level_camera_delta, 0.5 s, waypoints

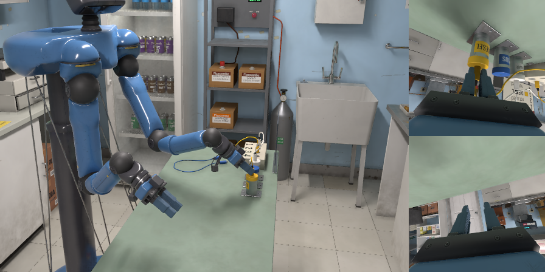R -90 655 1157, 77 56 -31, 38 0 93, 34. L 190 706 1571, 70 69 17, -24 1 97, 15. Base. Camera 815, 0 34 94, 100 -1 0

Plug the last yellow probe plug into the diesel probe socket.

R502501499500500500500 L500504501500500503486 B500500500
